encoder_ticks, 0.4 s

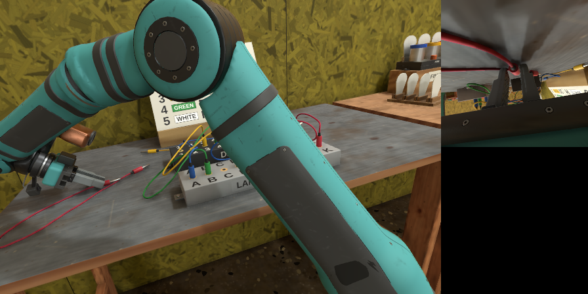R joints -39 28 84 -34 108 139, 696 361 17, -11 -78 -62, 99 -14 0, 18. Camera 4 355 312, 81 -46 -36, -53 -84 -11
1604,2368,3000,1661,3272,3625,18

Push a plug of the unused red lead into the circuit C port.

1605,2369,3000,1660,3272,3624,0
